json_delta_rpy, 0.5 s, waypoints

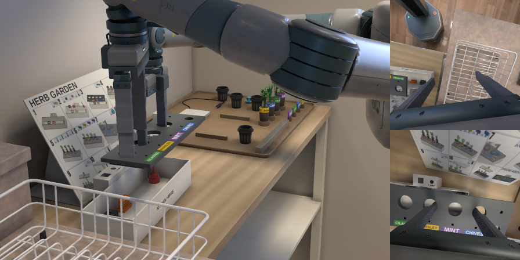R 664 -91 158, -1 0 -100, -30 -96 1, 109. L 624 400 331, 0 0 -100, 0 100 0, 128. Base. Camera 440 1409 697, 7 -94 -33, -100 -7 -2

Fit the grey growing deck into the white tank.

{"right": {"position": {"x": 33.5, "y": 110.4, "z": -24.2}, "rotation": {"roll": 0.2, "pitch": -0.4, "yaw": 1.3}, "grip": 0.79}, "left": {"position": {"x": -0.3, "y": 0.3, "z": 0.1}, "rotation": {"roll": 0.0, "pitch": -0.1, "yaw": 0.0}}, "base": {"forward": 0.0, "left": 0.9, "turn_left": 0.0}}
